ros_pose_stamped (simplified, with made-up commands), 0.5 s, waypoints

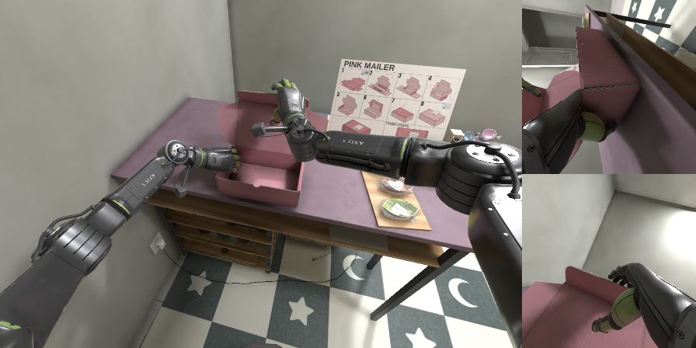R 702 -3 1034, 77 31 -56, 61 -7 79, 87, tips 15 -4 124, 21 98 125, 4 98 125, -13 98 122, -27 95 107. L 655 146 826, 71 -7 -70, 10 100 0, 4, tips 16 -42 124, 21 -60 124, 4 -61 124, -12 -62 122, -27 -62 109. Base. Head 3 46. Camera 77 5 1370, 71 3 -71, 5 -100 0
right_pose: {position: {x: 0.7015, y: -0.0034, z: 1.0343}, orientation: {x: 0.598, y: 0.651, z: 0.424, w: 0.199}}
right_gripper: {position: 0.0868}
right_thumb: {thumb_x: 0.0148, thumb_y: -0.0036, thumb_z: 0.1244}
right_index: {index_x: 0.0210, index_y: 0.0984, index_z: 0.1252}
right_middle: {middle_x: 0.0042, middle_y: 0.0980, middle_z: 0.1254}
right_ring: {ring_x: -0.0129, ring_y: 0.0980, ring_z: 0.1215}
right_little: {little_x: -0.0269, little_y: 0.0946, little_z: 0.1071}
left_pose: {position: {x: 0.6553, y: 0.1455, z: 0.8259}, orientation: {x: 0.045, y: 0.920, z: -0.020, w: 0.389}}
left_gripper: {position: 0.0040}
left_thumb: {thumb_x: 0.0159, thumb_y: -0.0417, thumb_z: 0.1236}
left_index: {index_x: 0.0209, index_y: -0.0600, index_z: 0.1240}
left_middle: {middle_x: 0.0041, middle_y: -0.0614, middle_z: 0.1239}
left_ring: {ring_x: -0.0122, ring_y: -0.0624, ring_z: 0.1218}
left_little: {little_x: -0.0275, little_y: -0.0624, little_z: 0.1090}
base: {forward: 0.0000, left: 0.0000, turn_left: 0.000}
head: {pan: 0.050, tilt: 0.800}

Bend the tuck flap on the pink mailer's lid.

right_pose: {position: {x: 0.6832, y: 0.0000, z: 1.0360}, orientation: {x: 0.598, y: 0.650, z: 0.423, w: 0.199}}
right_gripper: {position: 0.0862}
right_thumb: {thumb_x: 0.0149, thumb_y: -0.0039, thumb_z: 0.1246}
right_index: {index_x: 0.0211, index_y: 0.0978, index_z: 0.1253}
right_middle: {middle_x: 0.0043, middle_y: 0.0981, middle_z: 0.1256}
right_ring: {ring_x: -0.0128, ring_y: 0.0983, ring_z: 0.1215}
right_little: {little_x: -0.0277, little_y: 0.0983, little_z: 0.1053}
left_pose: {position: {x: 0.6552, y: 0.1460, z: 0.8198}, orientation: {x: 0.042, y: 0.915, z: -0.021, w: 0.400}}
left_gripper: {position: 0.0000}
left_thumb: {thumb_x: 0.0180, thumb_y: -0.0716, thumb_z: 0.1077}
left_index: {index_x: 0.0204, index_y: -0.0484, index_z: 0.1197}
left_middle: {middle_x: 0.0043, middle_y: -0.0552, middle_z: 0.1215}
left_ring: {ring_x: -0.0126, ring_y: -0.0578, ring_z: 0.1200}
left_little: {little_x: -0.0280, little_y: -0.0600, little_z: 0.1092}
